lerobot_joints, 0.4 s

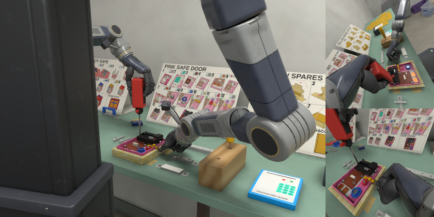R joints 64 23 -109 78 10 -18 71, 475 -9 28, 9 66 -74, 99 -14 0, 0, tips 21 44 81, 17 47 124, 6 44 75, -10 40 66, -22 39 60. L joints 25 66 -69 52 96 -83 -70, 552 99 206, -11 -1 -99, 3 100 -1, 35, tips 16 -21 124, 20 -72 126, 4 -72 125, -12 -60 119, -28 -84 110. Torso joints 705. Base. Camera -414 -250 428, 93 25 -27, 26 -97 -1
{"right_j1.pos": 64.1, "right_j2.pos": 22.8, "right_j3.pos": -108.7, "right_j4.pos": 77.5, "right_j5.pos": 10.0, "right_j6.pos": -18.0, "right_j7.pos": 71.2, "right_grip.pos": 0, "right_thumb_x.pos": 20.9, "right_thumb_y.pos": 43.8, "right_thumb_z.pos": 80.6, "right_index_x.pos": 17.3, "right_index_y.pos": 47.0, "right_index_z.pos": 124.3, "right_middle_x.pos": 6.0, "right_middle_y.pos": 43.6, "right_middle_z.pos": 74.6, "right_ring_x.pos": -9.9, "right_ring_y.pos": 40.4, "right_ring_z.pos": 65.9, "right_little_x.pos": -22.4, "right_little_y.pos": 38.7, "right_little_z.pos": 60.2, "left_j1.pos": 25.1, "left_j2.pos": 66.1, "left_j3.pos": -68.9, "left_j4.pos": 51.9, "left_j5.pos": 96.0, "left_j6.pos": -82.7, "left_j7.pos": -70.1, "left_grip.pos": 37, "left_thumb_x.pos": 15.9, "left_thumb_y.pos": -21.2, "left_thumb_z.pos": 124.4, "left_index_x.pos": 20.1, "left_index_y.pos": -71.8, "left_index_z.pos": 125.7, "left_middle_x.pos": 3.8, "left_middle_y.pos": -71.6, "left_middle_z.pos": 125.4, "left_ring_x.pos": -12.0, "left_ring_y.pos": -60.0, "left_ring_z.pos": 119.3, "left_little_x.pos": -27.8, "left_little_y.pos": -84.2, "left_little_z.pos": 109.8, "t1.pos": 704.7, "forward.pos": 0.0, "left.pos": 0.0, "turn_left.pos": 0.0}

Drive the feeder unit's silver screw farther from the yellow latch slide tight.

{"right_j1.pos": 64.1, "right_j2.pos": 22.8, "right_j3.pos": -108.8, "right_j4.pos": 77.5, "right_j5.pos": 10.0, "right_j6.pos": -18.0, "right_j7.pos": 71.2, "right_grip.pos": 0, "right_thumb_x.pos": 20.8, "right_thumb_y.pos": 44.0, "right_thumb_z.pos": 80.7, "right_index_x.pos": 16.7, "right_index_y.pos": 48.6, "right_index_z.pos": 125.3, "right_middle_x.pos": 6.1, "right_middle_y.pos": 43.6, "right_middle_z.pos": 74.5, "right_ring_x.pos": -9.9, "right_ring_y.pos": 39.7, "right_ring_z.pos": 66.1, "right_little_x.pos": -22.9, "right_little_y.pos": 38.7, "right_little_z.pos": 61.0, "left_j1.pos": 24.8, "left_j2.pos": 66.4, "left_j3.pos": -68.6, "left_j4.pos": 50.8, "left_j5.pos": 96.1, "left_j6.pos": -83.0, "left_j7.pos": -70.8, "left_grip.pos": 21, "left_thumb_x.pos": 18.0, "left_thumb_y.pos": -63.1, "left_thumb_z.pos": 107.4, "left_index_x.pos": 19.5, "left_index_y.pos": -46.6, "left_index_z.pos": 117.0, "left_middle_x.pos": 3.9, "left_middle_y.pos": -58.1, "left_middle_z.pos": 120.9, "left_ring_x.pos": -10.7, "left_ring_y.pos": -57.5, "left_ring_z.pos": 118.4, "left_little_x.pos": -27.7, "left_little_y.pos": -84.4, "left_little_z.pos": 109.8, "t1.pos": 704.8, "forward.pos": 0.0, "left.pos": 0.1, "turn_left.pos": 0.0}
